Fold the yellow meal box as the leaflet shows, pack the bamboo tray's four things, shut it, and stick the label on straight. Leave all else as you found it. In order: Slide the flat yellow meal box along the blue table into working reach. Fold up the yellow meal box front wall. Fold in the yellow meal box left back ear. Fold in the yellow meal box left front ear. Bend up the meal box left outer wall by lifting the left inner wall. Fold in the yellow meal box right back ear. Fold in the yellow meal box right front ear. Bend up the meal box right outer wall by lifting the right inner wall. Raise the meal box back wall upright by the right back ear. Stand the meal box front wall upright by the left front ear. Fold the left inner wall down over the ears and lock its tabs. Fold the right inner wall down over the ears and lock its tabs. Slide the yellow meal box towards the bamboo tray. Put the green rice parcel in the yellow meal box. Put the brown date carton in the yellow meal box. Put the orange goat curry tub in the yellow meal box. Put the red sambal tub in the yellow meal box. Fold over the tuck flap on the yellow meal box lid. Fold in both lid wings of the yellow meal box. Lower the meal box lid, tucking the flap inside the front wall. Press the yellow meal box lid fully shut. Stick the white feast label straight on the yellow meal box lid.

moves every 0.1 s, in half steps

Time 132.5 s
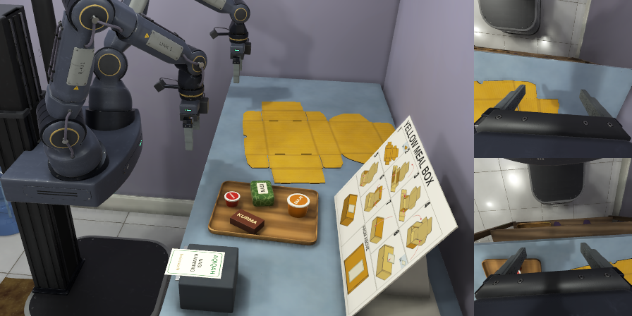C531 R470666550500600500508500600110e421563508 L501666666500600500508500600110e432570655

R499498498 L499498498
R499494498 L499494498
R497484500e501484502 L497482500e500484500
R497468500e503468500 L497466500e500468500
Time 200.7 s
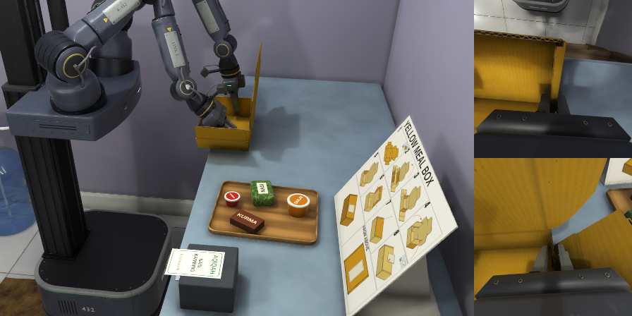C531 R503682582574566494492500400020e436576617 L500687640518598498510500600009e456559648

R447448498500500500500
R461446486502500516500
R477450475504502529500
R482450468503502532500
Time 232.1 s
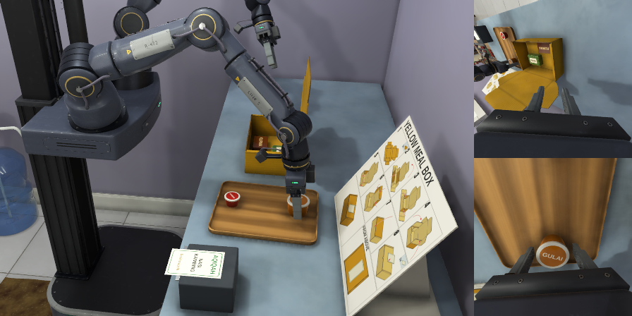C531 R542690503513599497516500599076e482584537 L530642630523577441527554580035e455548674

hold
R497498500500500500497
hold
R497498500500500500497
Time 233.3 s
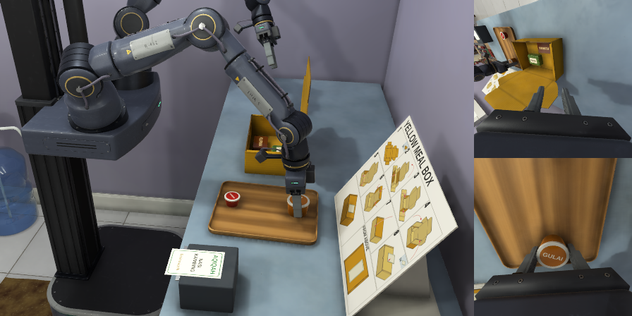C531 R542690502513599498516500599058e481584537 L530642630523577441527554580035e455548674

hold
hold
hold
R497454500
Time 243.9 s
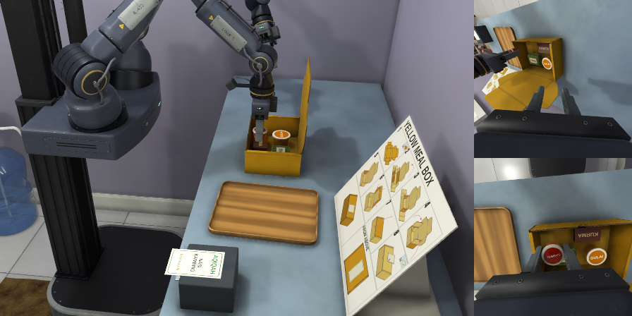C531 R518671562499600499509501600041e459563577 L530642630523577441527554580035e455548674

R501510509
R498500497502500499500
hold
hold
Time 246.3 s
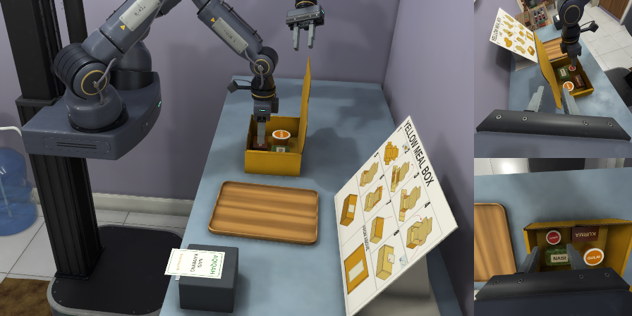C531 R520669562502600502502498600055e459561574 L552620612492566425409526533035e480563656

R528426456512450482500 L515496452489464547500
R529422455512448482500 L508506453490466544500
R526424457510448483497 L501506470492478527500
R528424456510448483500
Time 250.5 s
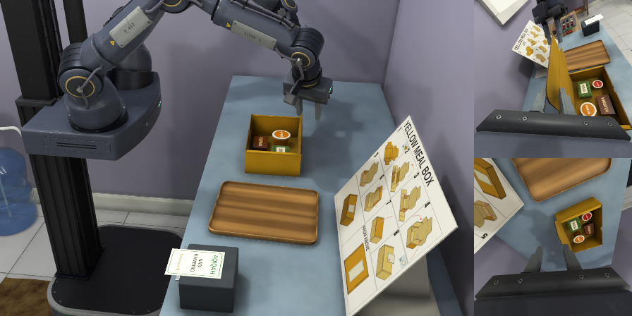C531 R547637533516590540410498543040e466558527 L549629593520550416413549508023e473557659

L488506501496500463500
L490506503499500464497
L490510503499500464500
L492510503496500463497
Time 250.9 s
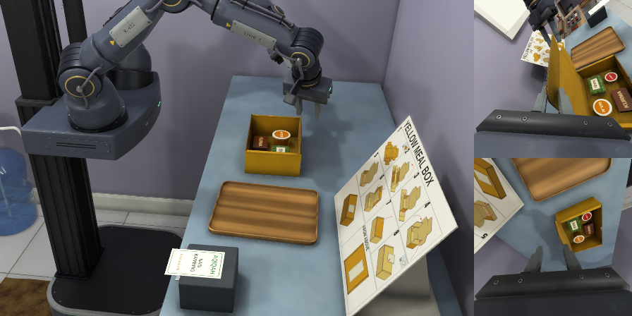C531 R547637533517590540410498543040e466558527 L546630593533540415430571507020e471557667

L494514502496500463500
L496514501498500462497
L496514501498500462500
L493514500496498463497
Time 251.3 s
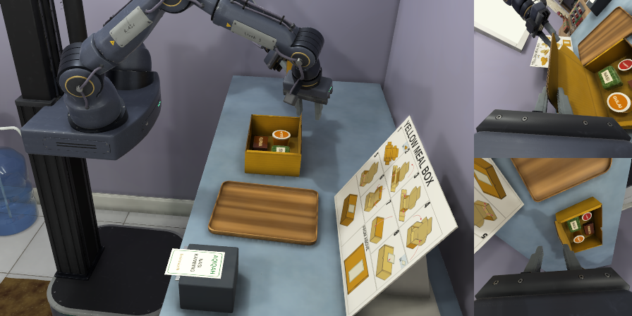C531 R547637533516590540410498543040e466558527 L545633593543526413455589505015e472564676

L494514499496498463500
L497512500496500463497
L497512500496500463500
L498512501498498462497
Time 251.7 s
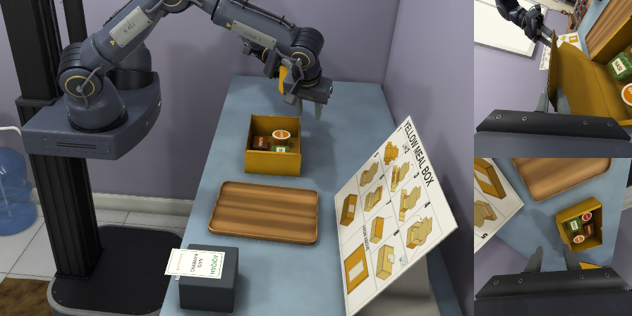C531 R547637533517590540410498543040e466558527 L544635593548511413481598502012e474574684

L498512501498498462500
L500512500496500463497
L500514500496500463500
L500514500496500463497
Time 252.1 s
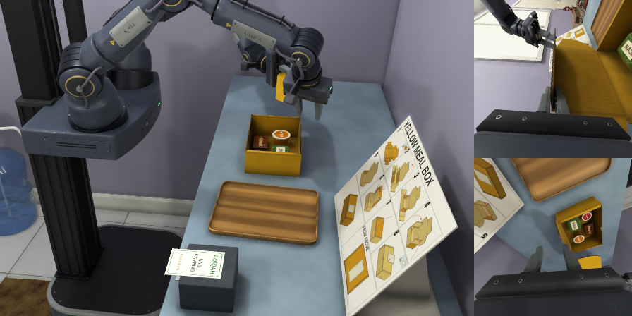C531 R547637533517590540410498543040e466558527 L544637593550498413505600500008e477585687

L500508500497500478500
L500506500500500493497
hold
hold
L497498500500500500507
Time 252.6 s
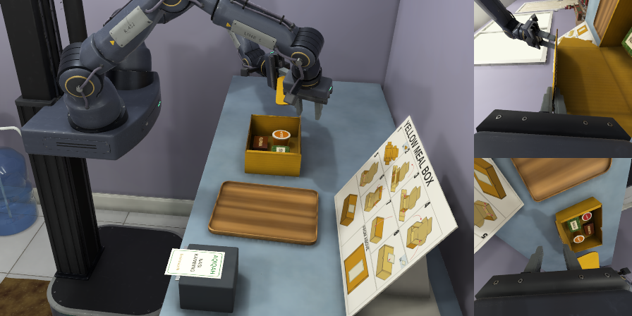C531 R547637533517590540410498543040e466558527 L544638593549491413516599499002e478589688

hold
hold
hold
hold
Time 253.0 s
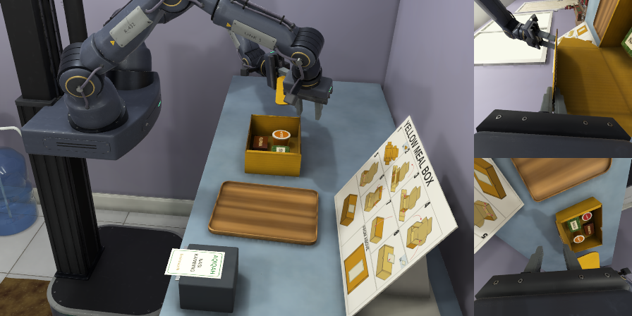C531 R547637533516590540410498543040e466558527 L544638593549491413515599499002e478589688

L504500499499500488500
L509500499498500480500
L509502499498500480500
L509502499498500480500
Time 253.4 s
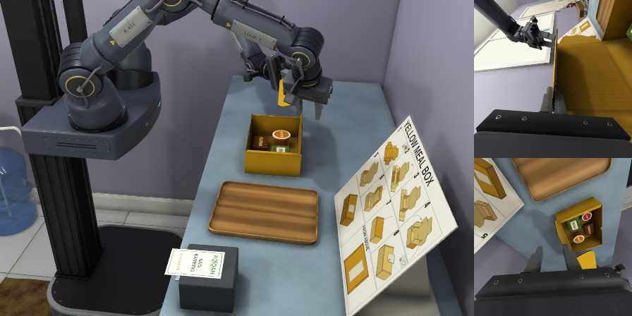C531 R547637533517590540410498543040e466558527 L546638593547484413528596497002e480593688

L506502498498500477500
L509504499498500477500
L509504499497498478500
L509504499498498480500
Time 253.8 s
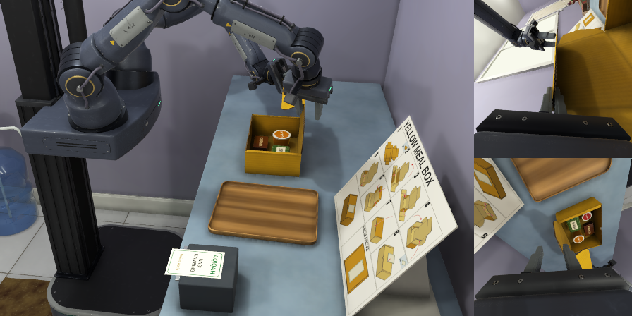C531 R547637533517590540410498543040e466558527 L548638593543474414544590495002e482600686

L506504498499498488500
hold
hold
L497506500498500487500
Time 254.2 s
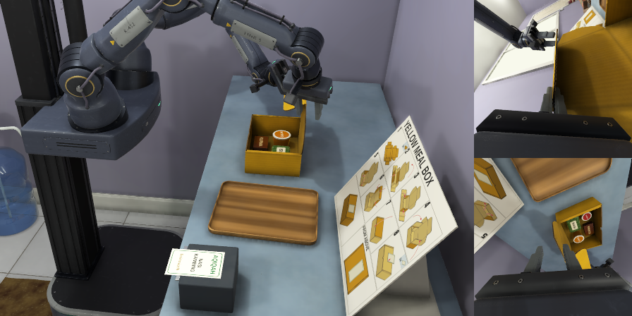C531 R547637533517590540410498543040e466558527 L549638593543473414547588495002e483602686

L497508500498500477537
L497508500498498484500
hold
hold
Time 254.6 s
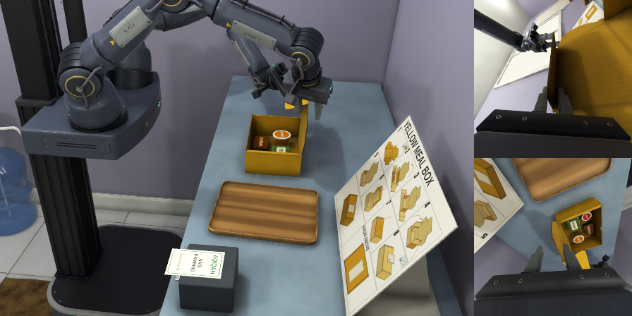C531 R547637533516590540410498543040e466558527 L548639593540467414556582494025e484607685

L500502500500500500500
hold
L497500500
L491502501501500504500
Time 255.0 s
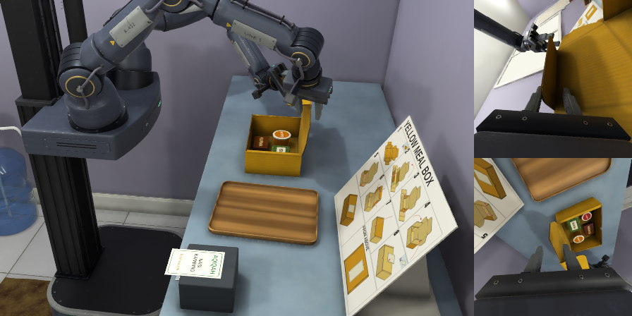C531 R547637533517590540410498543040e466558527 L548640593539467414556583494040e484607685

L487504502501500509500
L487504502501500512500
L485504503502500513500
L485504503501502512500
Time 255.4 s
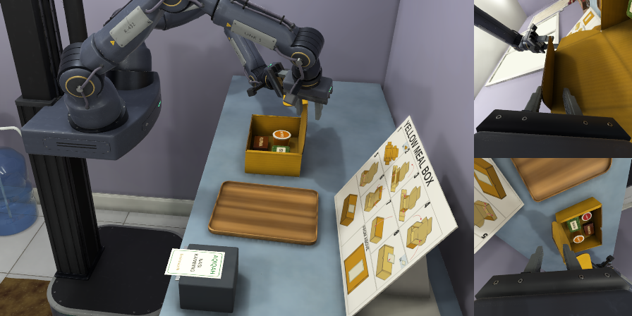C531 R547637533517590540410498543040e466558527 L545641594542472414548587495040e482604687

L483502507501502512505
L476504525502500513500
L471506545502500516500
L466506556501500519500
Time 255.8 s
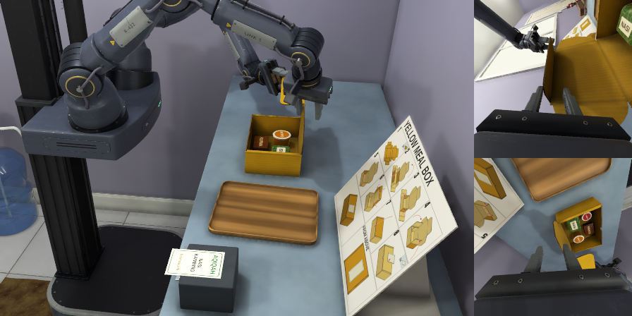C531 R547637533516590540410498543040e466558527 L540642601545478413538593496040e478600691

L468502552505502514500
L483496534517510500500
L498490514532518487497
L505486504538520481500
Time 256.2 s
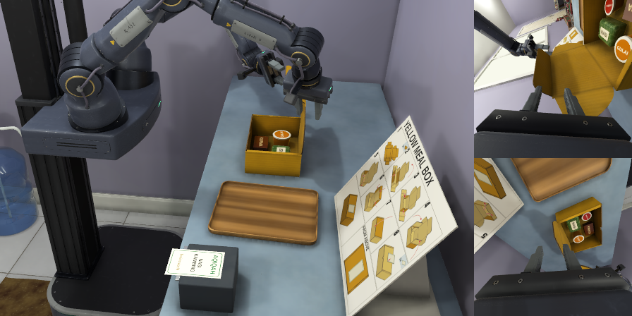C531 R547637533516590540410498543040e466558527 L538641607537492407540591509045e474589693

L508486504539520479500
L507488507540522481500
L507488507539522482497
L507488507539522479500
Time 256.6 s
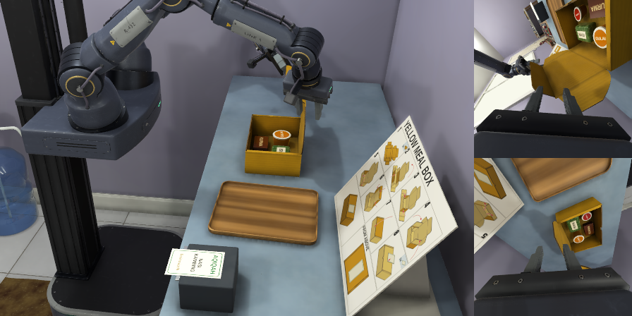C531 R547637533517590540410498543040e466558527 L540639609522516404556579526040e473577686

L510488507539522479500
L510490507539520479500
L513492508539520479500
L514492510540522481500
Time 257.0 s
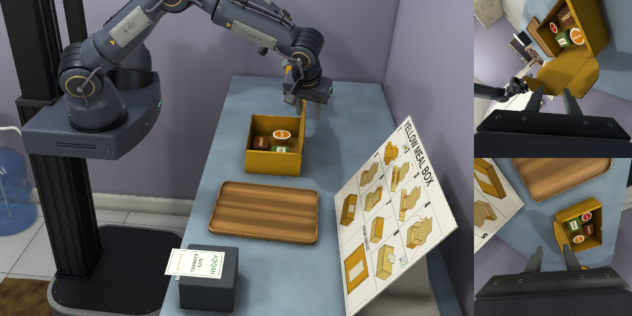C531 R547637533517590540410498543040e466558527 L543637611513538409570562536040e473568678

L516494508540522481500
L517494507539520479500
L519496509538520481500
L519498509538520481500
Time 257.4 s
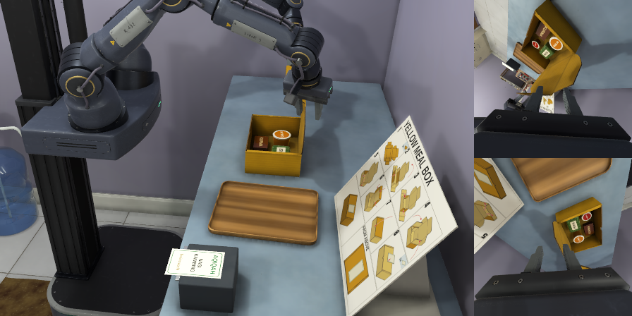C531 R547637533517590540410498543040e466558527 L548636613506565425585536538040e474562669

L520500508538520481500
L521500509540522481500
L523502508540522481500
L523504508539520479500
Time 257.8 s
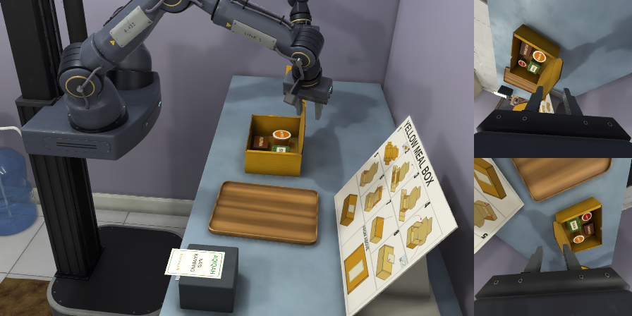C531 R547637533517590540410498543040e466558527 L552637615506582443594515532040e476560660

L522504507538518481500
L512500504522512489500
hold
L498498501502500499500
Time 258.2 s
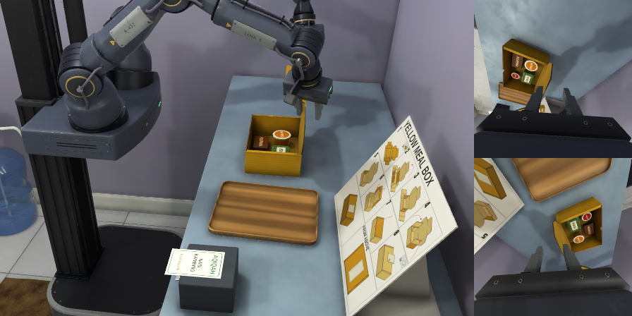C531 R547637533516590540410498543040e466558527 L556638616509590457597501524040e477559654

hold
L497498500
R498500501 L497500500
R493512507499500496500 L490512497499500498500
